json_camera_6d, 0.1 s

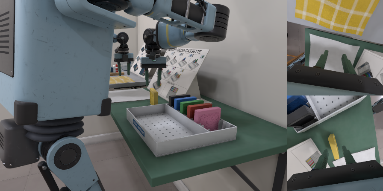R 44 -57 931, 0 96 27, -99 4 -14, 44. L -118 -135 1226, 2 97 26, 94 -10 32, 44. Base. Camera 308, -1 -96 -27
{"right": {"position": [0.044, -0.057, 0.931], "rotation": [0.144, 0.265, -0.953, -0.990, 0.040, -0.138], "gripper": 0.044}, "left": {"position": [-0.118, -0.135, 1.226], "rotation": [-0.337, -0.240, 0.910, 0.942, -0.102, 0.321], "gripper": 0.044}, "base": [0.000, 0.000, 0.000]}

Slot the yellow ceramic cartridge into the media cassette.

{"right": {"position": [0.048, -0.042, 0.945], "rotation": [0.170, 0.263, -0.950, -0.985, 0.047, -0.163], "gripper": 0.044}, "left": {"position": [-0.118, -0.135, 1.226], "rotation": [-0.337, -0.240, 0.910, 0.941, -0.101, 0.321], "gripper": 0.044}, "base": [0.000, 0.000, 0.000]}
